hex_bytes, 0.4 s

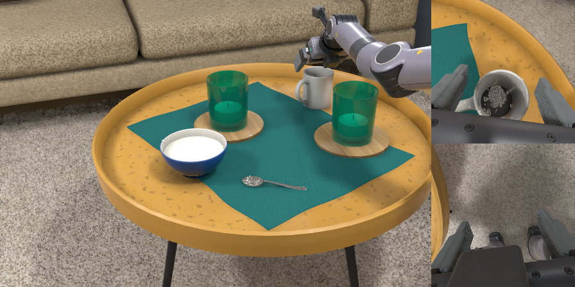R 639 565 1256, 0 100 0, 97 0 24, 94. L 244 601 1449, -16 70 70, 98 0 22, 94. Camera 1135, -2 50 87, 100 4 0

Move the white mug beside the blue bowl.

8008008008008008000007A882F85582F80880B000
